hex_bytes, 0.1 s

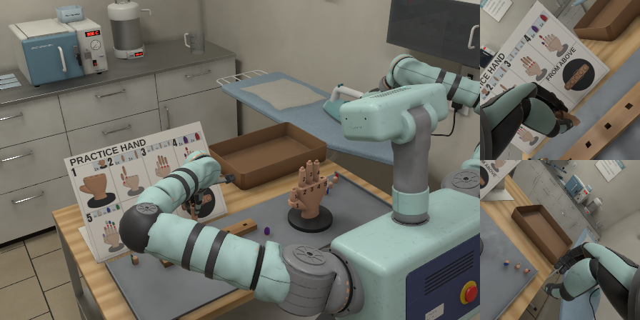R 371 607 1312, 0 100 0, -61 0 79, 28, tips 13 19 104, 18 60 105, 3 60 105. L -146 748 1069, 0 100 0, 52 0 -86, 11, tips 13 -27 104, 17 -50 105, 3 -50 105. Base. Camera 881, -1 49 87, 100 3 0

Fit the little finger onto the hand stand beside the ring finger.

800800800800800800A5F8008008008008008008008008008FB7E1721800800800FFF800800800800800800800800800800800800
